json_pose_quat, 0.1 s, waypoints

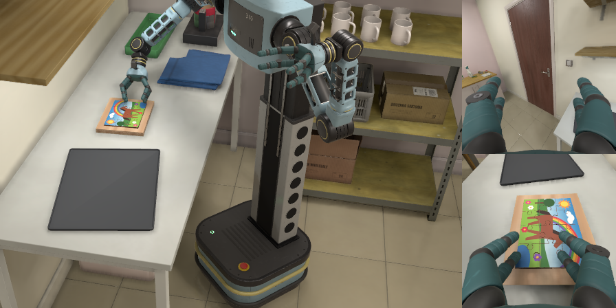R 336 -415 56, 47 61 -64, 77 -63 -3, 59, tips 19 -38 131, 19 38 131, -19 39 132, -19 -38 131. L 362 468 628, 99 -8 -7, -9 -99 -12, 112, tips 19 66 131, 19 -66 131, -19 -66 131, -19 66 131. Base. Camera 1248 1504 1381, -47 -64 -60, -82 56 4
{"right": {"position": [0.336, -0.415, 0.056], "rotation": [0.194, -0.821, -0.381, -0.378], "gripper": 0.059, "thumb": [0.019, -0.038, 0.131], "index": [0.019, 0.038, 0.131], "middle": [-0.019, 0.039, 0.132], "ring": [-0.019, -0.038, 0.131]}, "left": {"position": [0.362, 0.468, 0.628], "rotation": [0.014, -0.728, 0.074, -0.681], "gripper": 0.112, "thumb": [0.019, 0.066, 0.131], "index": [0.019, -0.066, 0.131], "middle": [-0.019, -0.066, 0.131], "ring": [-0.019, 0.066, 0.131]}, "base": [0.000, 0.000, 0.000]}

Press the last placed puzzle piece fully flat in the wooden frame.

{"right": {"position": [0.350, -0.431, 0.057], "rotation": [0.162, -0.814, -0.396, -0.393], "gripper": 0.060, "middle": [-0.019, 0.038, 0.131]}, "left": {"position": [0.361, 0.469, 0.627]}, "base": [0.000, -0.001, 0.001]}
